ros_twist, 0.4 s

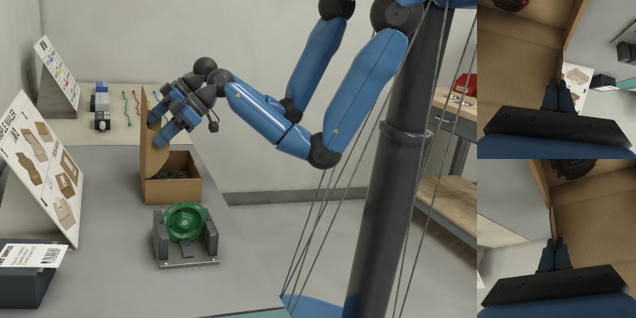R 639 -116 182, 71 9 -70, -12 99 0, 6. L 602 91 182, 70 17 -70, -23 97 0, 7. Base. Camera 543 1219 567, -13 -93 -35, -99 10 9

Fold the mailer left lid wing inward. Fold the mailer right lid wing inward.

right_twist: {linear: {x: -0.084, y: -0.015, z: -0.047}, angular: {x: 0.13, y: -0.58, z: 0.00}}
right_gripper: {position: 0.004}
left_twist: {linear: {x: -0.082, y: -0.016, z: -0.050}, angular: {x: 0.08, y: -0.58, z: 0.01}}
left_gripper: {position: 0.004}
cmd_vel: {linear: {x: 0.000, y: 0.000}, angular: {z: 0.000}}
